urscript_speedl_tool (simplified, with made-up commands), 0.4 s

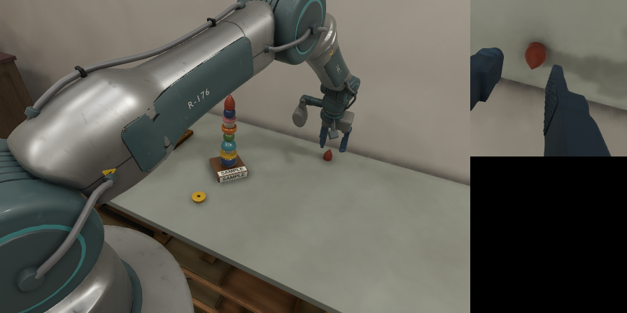R 324 499 754, 15 94 31, -90 0 44, 49. Base. Camera 1352, 2 60 80, 100 -4 0

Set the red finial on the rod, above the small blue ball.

speedl(in_tool([-0.018, 0.001, 0.036, 0.00, 0.00, 0.00]), a=5)
rq_move(117)
set_base([0.000, 0.000, 0.000])
